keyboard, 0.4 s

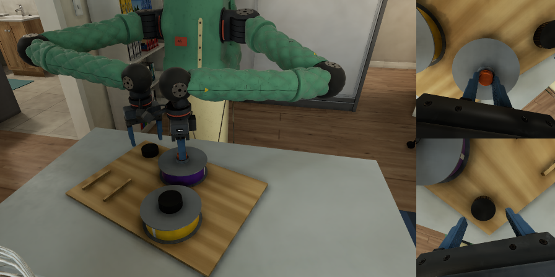R -215 469 773, 0 100 0, -91 0 -42, 80. L -86 449 661, 0 100 0, -11 0 99, 27. Camera 534, -1 52 85, 100 2 0

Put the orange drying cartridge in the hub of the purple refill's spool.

L> f4 w1 x27
